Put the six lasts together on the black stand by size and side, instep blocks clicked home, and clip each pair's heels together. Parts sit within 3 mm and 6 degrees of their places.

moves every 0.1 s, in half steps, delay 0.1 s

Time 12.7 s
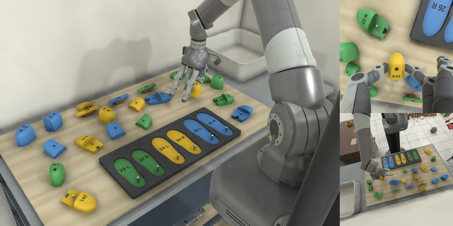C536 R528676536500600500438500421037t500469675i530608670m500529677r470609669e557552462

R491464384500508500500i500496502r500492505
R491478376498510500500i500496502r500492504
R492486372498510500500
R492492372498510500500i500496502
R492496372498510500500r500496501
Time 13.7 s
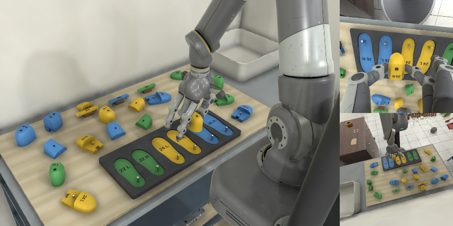C536 R524670469500600501426501433037t500469675i530596676m500529677r470594676e557521423

R495522440498504500500
R497518465
R499508485
hold
hold
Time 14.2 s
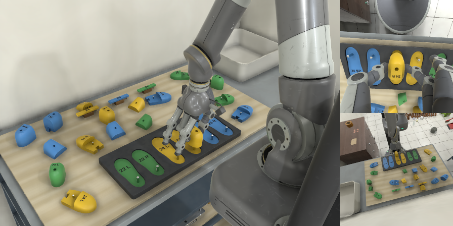C536 R523674457500600501424500435037t500469675i530595676m500529677r470594676e555520419

hold
R500502500498500500500
R498506502496500499500
R498510502
R500510502
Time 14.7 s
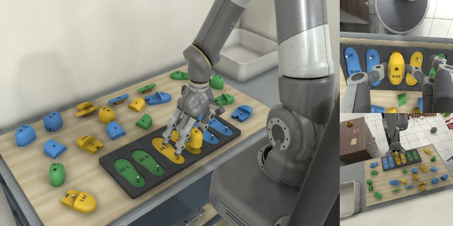C536 R523675458500600499424499435037t500469675i530595677m500529677r470594676e554520420

R500508500
R500508500
R500508500
R500508500
R500508500
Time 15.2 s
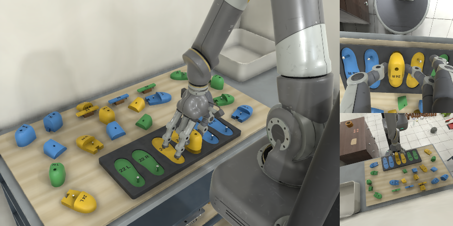C536 R523678458500600499424499435037t500469675i530595677m500529677r470594676e553522423

R500510500
R500510500
R500508500
R500508500
R500510500
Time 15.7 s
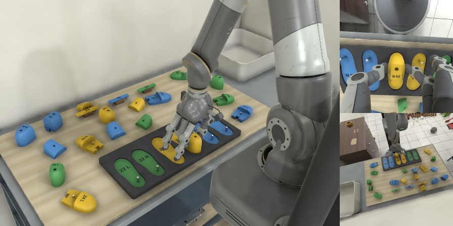C536 R523681458500600499424499435037t500469675i530595677m500529677r470594676e552523425

hold
R500502500
hold
hold
Rt500514496m500477493
Rt500501500m500499500
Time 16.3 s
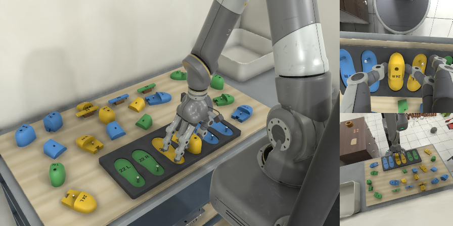C536 R523682458500600499424499435037t500468675i530595677m500529678r470594676e551524426

Rt500498500m500501500
Rt500497500m500502500
R500502500t500497500m500502500
Ri500502499m500502500r500502499
Ri500504498m500502500r500504498
Ri500510495r500510495
Ri500517490r500515492
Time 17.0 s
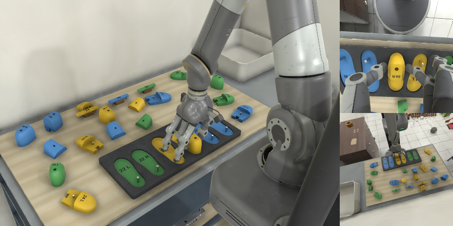C536 R523682458500600499424499435045t500465675i530597675m500533678r470596675e551524426

Rt500499500i500516490m500501500r500520488
Ri500516489
Ri500513490r500511492
Ri500510492r500508494
R500486500t500496500i500506495m500504500r500507495
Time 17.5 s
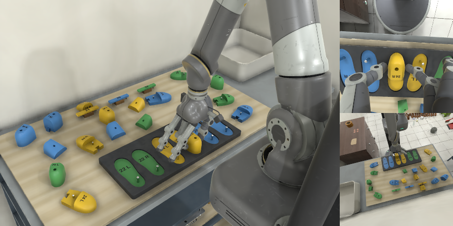C536 R523682458500600499424499435047t500464675i530620661m500534678r470618662e551524426

R500462500r500505496
R491440504
R473430515i500501499
R443440530500498500500r500502498
R414464545500496500500r500503497
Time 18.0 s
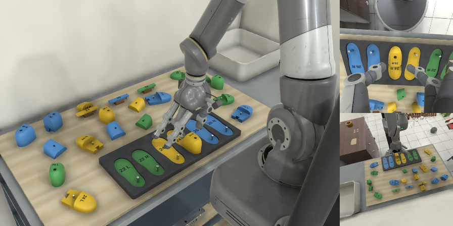C536 R519669460500600499424499435054t500461675i530624657m500538678r470620661e555519418

R396484556500494500500r500503497
R391496559500494500500
R392502557500494500500r500503497e440540550
R392508555500494500500r500503497
R390510556502494502500r500503497
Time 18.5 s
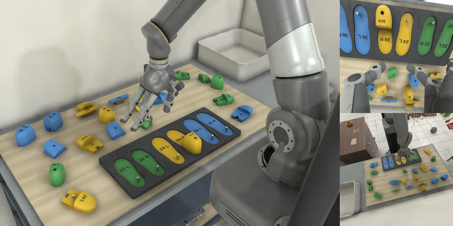C536 R490666474501600499428500431054t500460675i530624657m500538678r470619662e544526427

R392512557502494502500r500506494
R394512555502494502500
R394516555502494502500
R400516554504494501500
R412514546
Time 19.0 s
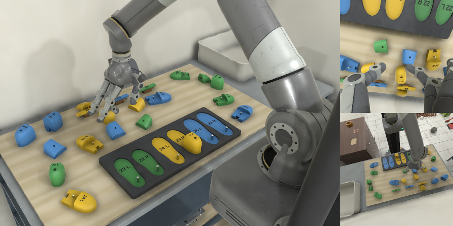C536 R461669489501600499432500427054t500460675i530624657m500538678r470619662e527542440

R430510538502496502500
R448508529
R466506518502498502500
R486502508
hold
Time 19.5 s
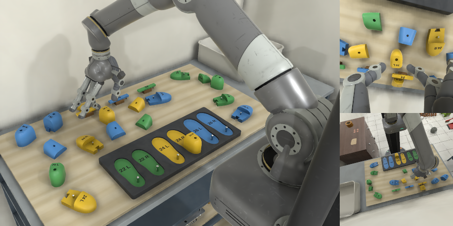C536 R445672497501600500434500425054t500460675i530624657m500538678r470619662e516557445

R502498502
hold
hold
R500528500
R500552500
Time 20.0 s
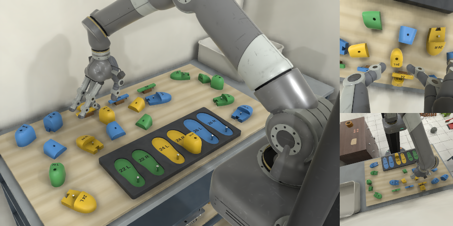C536 R445672497500600500434500425054t500460675i530624657m500538678r470619662e516557445

R500558500
R500542500
R500522500
R500506500
hold
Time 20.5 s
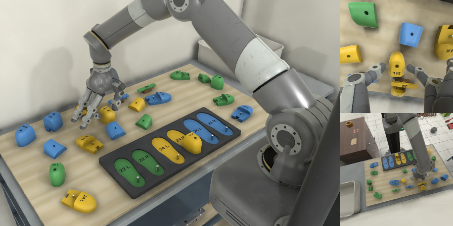C536 R445683498500600500434500425054t500460675i530624657m500538678r470619662e513563448

hold
hold
Rt500503500m500496500
Rt500511500m500488500
Rm500488500
Rt500511500m500488500
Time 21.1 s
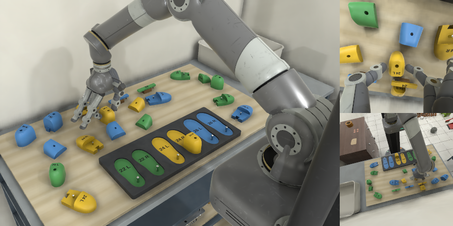C536 R445683497500600500434500425043t500465675i530624657m500532678r470619662e513563448

Rt500502499i500500501m500494498
Rt500511497i500495504m500480493r500503498
Rt500519493i500493506m500468486r500499501
Rt500523492i500490508m500465485r500495504
R500496500t500525491i500493505m500464485r500492506
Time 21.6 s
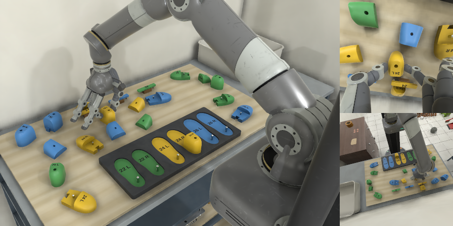C536 R445683497500600500434500425037t500468676i530616664m500528678r470619662e513563448

R500476500i500495503r500492506
R505452497i500498501r500494504
R519434485i500501499r500494504
R538428471500502500500
R560438450500504500500r500494503
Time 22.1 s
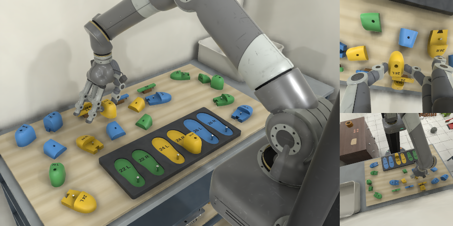C536 R448672495500600500433500425037t500468675i530603673m500528678r470609670e516556445

R577454435498506500500
R587472427498506500500i500505497r500496502
R589484427498506498500r500494503
R589494425498506498500
R589500425498506498500
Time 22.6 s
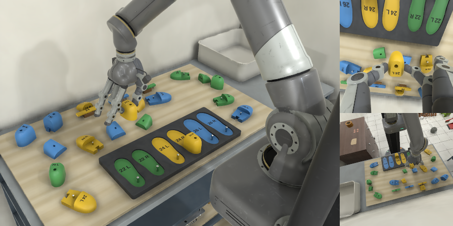C536 R470663477499600501430500429037t500468675i530606671m500528678r470601674e532535433

R592506424498506498500r500496502
R591510426498506500500
R589514427498506500500
R587518429498506498500
R577522437500506498500r500498500
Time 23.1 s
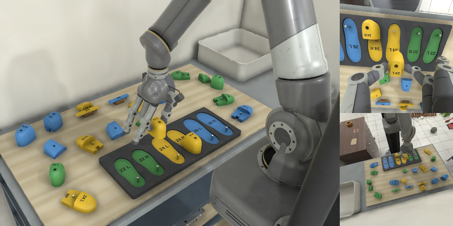C536 R495666457499600500426500433037t500468675i530608670m500528678r470596676e545522420

R563522449500504498500
R544524463
R529524477498502500500
R514516488
hold
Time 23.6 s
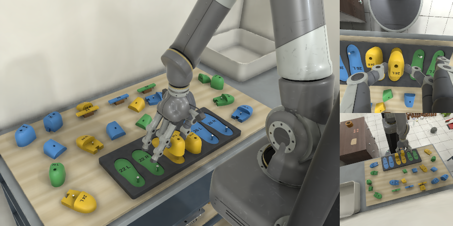C536 R508673446500600500423500436037t500468675i530608670m500528678r470594676e550519414

hold
R500498500
R500500500
R498504500500500498500
R498508500501498496500
R498510498
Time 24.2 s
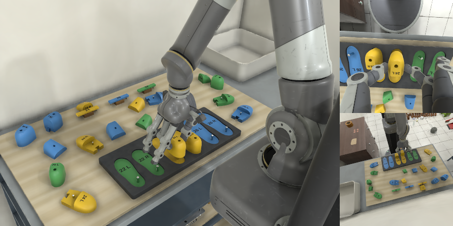C536 R508673446501600500424501436037t500468675i530608670m500528678r470594676e549519415

R498510498
R500510500
R500510500
R500510500
R500510500
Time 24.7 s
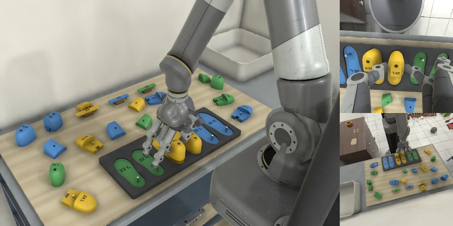C536 R508676446501600500424501435037t500468675i530608670m500528678r470594676e546521417

R500510500
R500510500
R502510500
R500510500
hold
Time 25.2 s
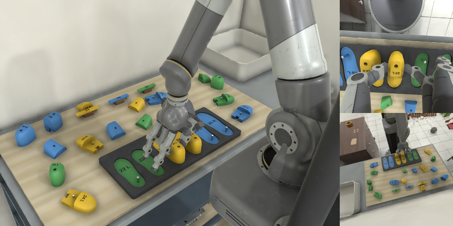C536 R508679446502600500424501435037t500468675i530608670m500528678r470594676e544522419

R500500500
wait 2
R500500500t500519494m500473490
Rt500506499m500490498
Rt500499500m500501500
Rt500498500m500502500
Rt500497500m500503500
hold
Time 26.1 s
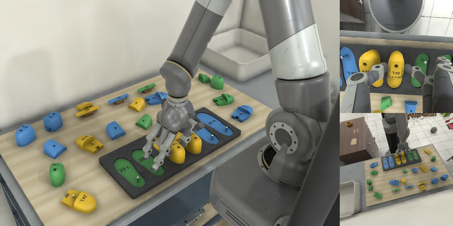C536 R508680446501600501424501435041t500466676i530608670m500530678r470594676e544523420

Rt500498500i500501499m500502500r500502499
Ri500503498m500502500r500506498
Ri500507495r500515492
Ri500514489r500517491
Ri500511491r500516490
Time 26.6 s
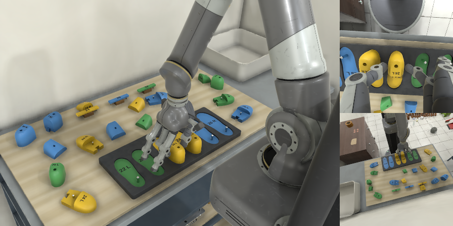C536 R508680446501600501424501435046t500464676i530611668m500533678r470604672e544523420

Ri500506495r500514490
Ri500506495r500512491
R500496500r500509493
R500484500i500505496
R500468500i500505496
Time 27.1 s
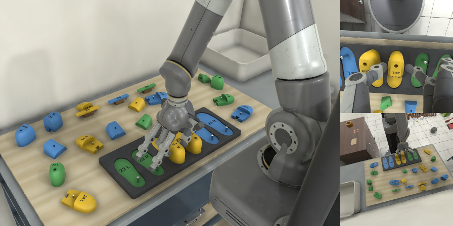C536 R508679446501600500424501435046t500464676i530617664m500533678r470624658e544522419

R500456500i500505496
R500452500i500505496
R500470500i500505496
hold
hold
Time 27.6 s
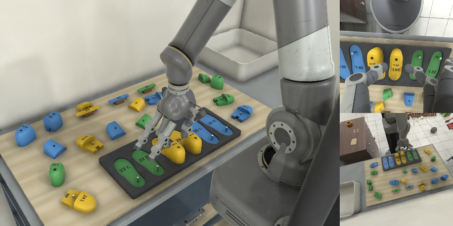C536 R508670446501600501424501435046t500464676i530623659m500533678r470624657e551518412

hold
hold
Rt500493500i500491508m500507500r500494505
Ri500488510r500488510
Rt500494500i500487510r500487510
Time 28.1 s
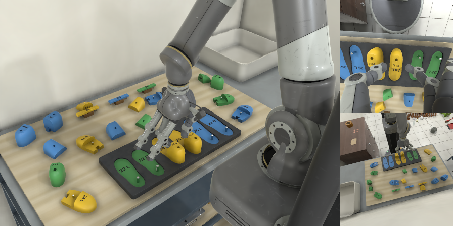C536 R508670446501600501424501435051t500462676i530621660m500536678r470622660e550518412

Ri500487509r500487509
Ri500488508r500487509
Ri500494504r500486508
Rr500486508
Ri500499501
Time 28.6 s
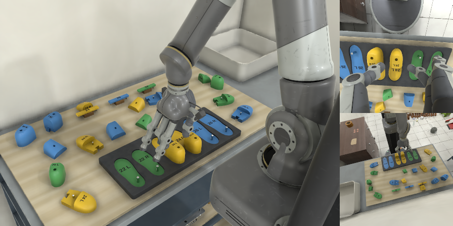C536 R508670446501600501424501435059t500457676i530601675m500540678r470601674e550518412

Rr500491504
Ri500498501
Ri500497502r500495502
Ri500496502r500495501
R496498501498502500500i500497501r500496501
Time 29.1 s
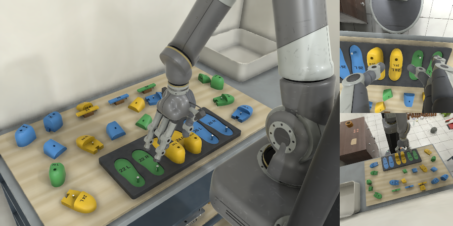C536 R508670446501600501424501435059t500457676i530599676m500540678r470590679e550518412

R477490506498506500500i500503498r500496501
R451484509498512502500i500506497r500494501
R422486514497518504500i500506497
R401490520497524506500i500506497r500495501e455518520
R388494522497528506500r500494501
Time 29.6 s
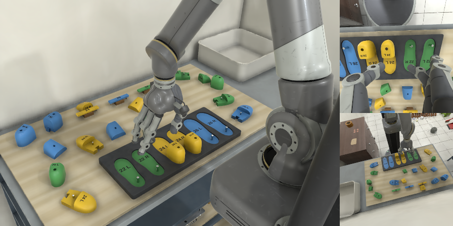C536 R495667448500600498417499444059t500458676i530597677m500540678r470581681e547520414

R384498523497528507500t500501500i500501500r500494501
R382500522499528508500t500501500r500494501
R382500522499528508500r500495500
R382500522499528508500i500496502r500495500
R384502523498530510500i500495502r500495500
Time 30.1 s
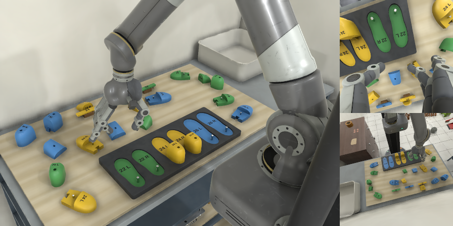C536 R463667454494600497405493468059t500458676i530598676m500540678r470573682e531528421

R384502523500530510500t500499500i500495502r500495500
R382504522500528508500i500496501r500495500
R382504522500528508500i500495502r500495500
R383504525502528511500i500494502r500495500
R382504522502530511500i500494502r500495499
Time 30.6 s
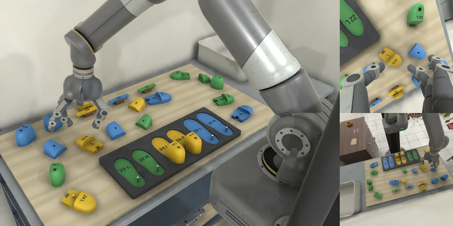C536 R430668460487599498401487496060t500457676i530591679m500540678r470566682e514541424

R382504522502530509500i500495501r500496499
R382506522502528509500i500495501r500496499
R384506523502528509500i500495501r500495499
R396504523502526509500i500494501r500495499
R407504519504522509500i500494501r500495499
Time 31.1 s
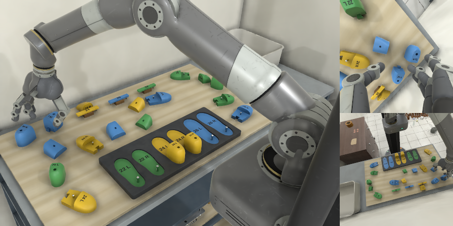C536 R398669465481598504405481523060t500457676i530582681m500540678r470558681e495562423

R424504516505518507500i500495501r500495499
R441504513503514507500i500495501r500495499
R466502510501508504500i500495500r500495499
Rr500495498
Ri500496500r500497499
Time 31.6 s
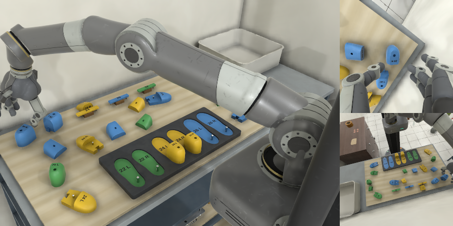C536 R382670468478597508409477534060t500457676i530574682m500540678r470551679e485583422

Ri500495500
R500502502i500494500
R500518502i500495500
R500542500i500495500
R500554500i500495500
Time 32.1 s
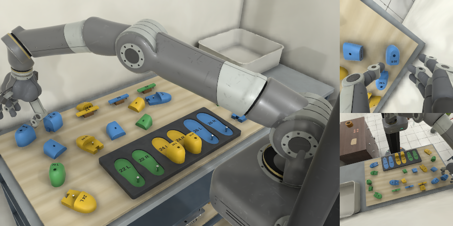C536 R382672468478597508409476534060t500457676i530567682m500540678r470549678e485583422

R500552500i500495500
R502542500i500495499
R502536500i500496499
R500520500i500496499
Ri500496499
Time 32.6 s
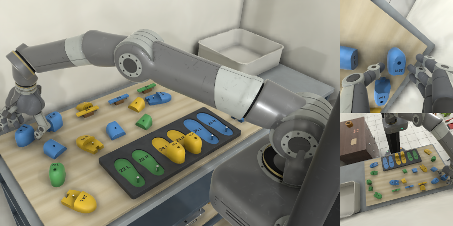C536 R382685468478597508409476534060t500457676i530559681m500540678r470549678e484590423

R500500500i500495499
Ri500495499
Rt500506500i500496499m500494500
Rt500510500i500496499m500491500
Ri500496498m500491500
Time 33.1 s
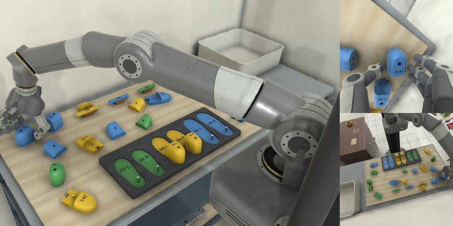C536 R382685468478597508409476534056t500459676i530553680m500538678r470549678e484590423

Ri500496499m500491500
Rt500504500m500491500
Rt500506500m500491500
Rt500508499m500490499
Rt500511499m500488498
Rt500513497m500486496
Rt500514497
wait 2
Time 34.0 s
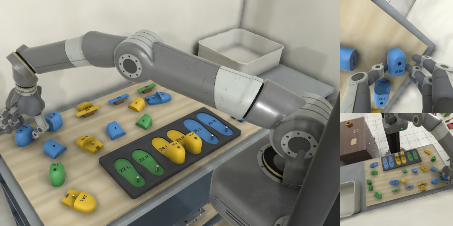C536 R382685468478597508409476534042t500467677i530549679m500532679r470549678e484590423

R500488500
R500474500
R504460501
R511456498
R527460497
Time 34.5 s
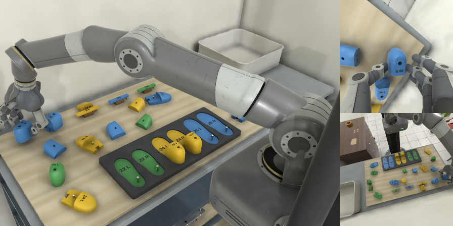C536 R382679468477597508409476534042t500467677i530549679m500533679r470549678e484587423

R542470496
R545482496
R539492497
R523498498
hold
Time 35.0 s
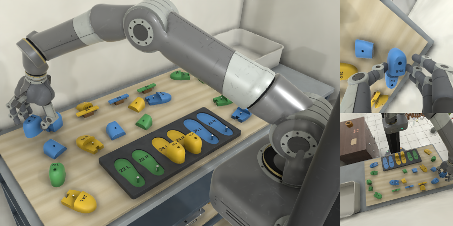C536 R392674467477597508409476534042t500467677i530549679m500533679r470549678e490570422

R500500498
hold
R502498500t500506498i500532500m500489497r500531500
R514492503500498500500t500517494i500570483m500473490r500570483
R530484504500494500500t500528490i500559487m500458482r500558487
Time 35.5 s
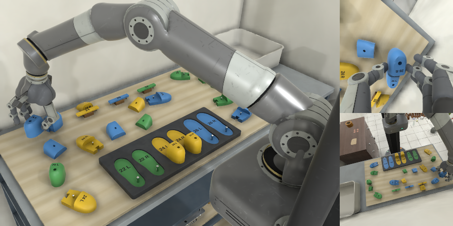C536 R393674467478597508409476534042t500467677i530564680m500533679r470564680e491569422

R550480505500490500500t500532487i500527492m500454478r500528492
R570482507500488500500i500496503r500498502
R592484509500484500500i500492505m500455479
R612484513500480500500i500493504r500492505
R621486515498476500500t500531488i500494503r500492504
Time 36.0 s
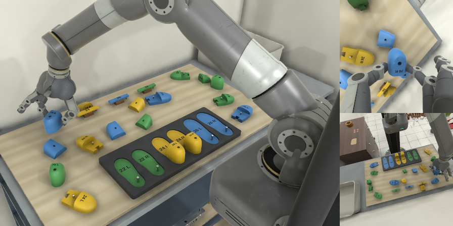C536 R411669469476597506406475523040t500468676i530603672m500532678r470604672e501554425

R623488515498476498500
R621490515498478498500i500496502
R622490513498476498500i500496502r500497501
R624492513498476498500
R623494515498478500500
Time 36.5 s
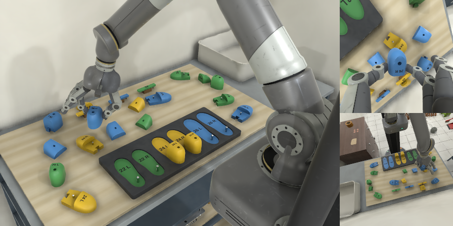C536 R445666473476597501403476501040t500468676i530597676m500532678r470596676e524538431

R623496515498478500500
R623496515498476498500
R623496515498476498500
R621498515498476498500
R621500515498476498500
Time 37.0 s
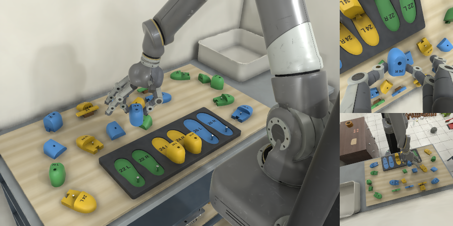C536 R479665477476597496405476479040t500468676i530595676m500532678r470595676e547529435

R621500515498478500500
R621500515498478500500e560490495
R623502515498476498500e554492494
R623504515498476498500e553494498
R621506515500478498500
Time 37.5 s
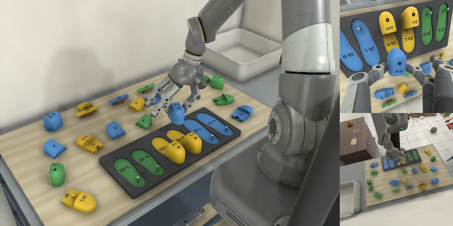C536 R512666481478597490412476458040t500468676i530595676m500532678r470595676e565526434

R621510515500478498500
R620514513498478498500
R610518513498478500500
R593522512500482500500
R566528508500488498500
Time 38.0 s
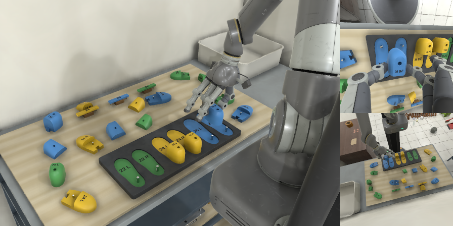C536 R544669485480597485423475441040t500468676i530595676m500531678r470595676e579526435

R542528504500492498500
R520518502
hold
hold
hold
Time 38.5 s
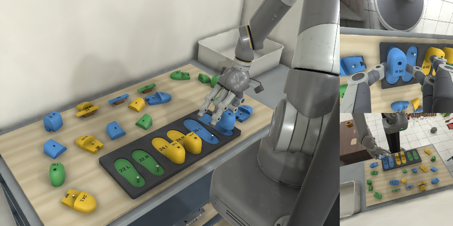C536 R552674486481597485426476437040t500468676i530595676m500531678r470595676e584529439

R500500502498500498500
R498504502497498493500
R496506501498498491500
R498508500
R500510498
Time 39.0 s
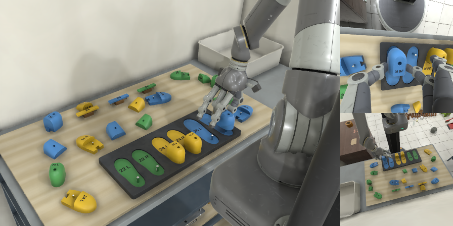C536 R552675486486598483426478437040t500468676i530595676m500531678r470595676e582530440

R500510500
R498510500
R498508500
R500508500
R500510500
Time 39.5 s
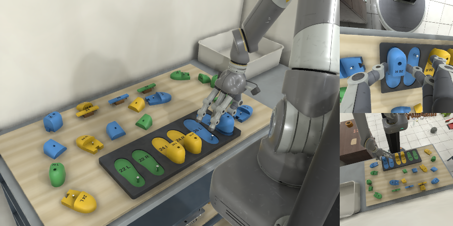C536 R552678486486598483426478437040t500468676i530595676m500531678r470595676e582531442

R500510500
R500508500
R500508500
R500510500
R500510500
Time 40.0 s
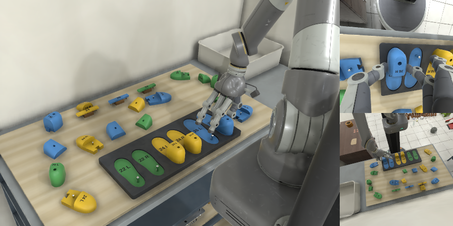C536 R552681486486598483426478437040t500468676i530595676m500531678r470595676e582533444

hold
hold
R500500500
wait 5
Rt500518495m500474492
Rt500502500m500497500
Rt500499500m500501500
Rt500497500m500502500
Rt500496500m500502500
Rt500494499i500507497m500504499r500507497
